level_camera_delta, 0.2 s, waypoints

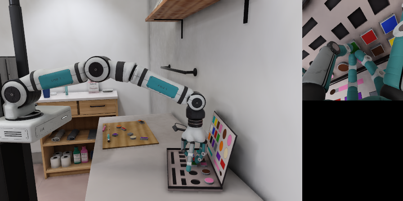R 175 434 867, 0 100 0, 100 0 -6, 9, tips 0 -12 147, 112 -36 130, 8 10 147, -7 10 147, -113 -36 129. Base. Camera 474, 0 20 98, 100 2 0

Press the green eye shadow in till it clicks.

R500504500500500500495t500503498i498501501m498497498r502497498l504501504 B500500500
